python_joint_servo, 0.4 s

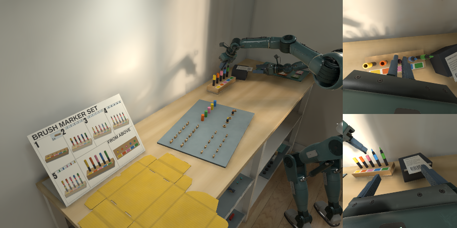R joints 79 -9 -114 47 -45 -16 -34, 654 209 108, 67 72 -18, 73 -68 0, 110. L joints 100 -1 110 54 -91 -56 140, 666 480 152, 48 13 -87, 27 -96 0, 12. Torso joints 351. Base. Camera -836 1264 795, 82 -23 -53, -27 -96 0
right.servo_j([1.387, -0.165, -1.998, 0.816, -0.781, -0.282, -0.599])
right.gripper.move(0.110)
left.servo_j([1.749, -0.023, 1.921, 0.936, -1.592, -0.986, 2.437])
left.gripper.move(0.012)
torso.move(0.351)
base.move(0.000, 0.000, 0.000)

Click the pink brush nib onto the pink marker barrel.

left.servo_j([1.727, -0.022, 1.929, 0.939, -1.573, -0.967, 2.423])
left.gripper.move(0.000)
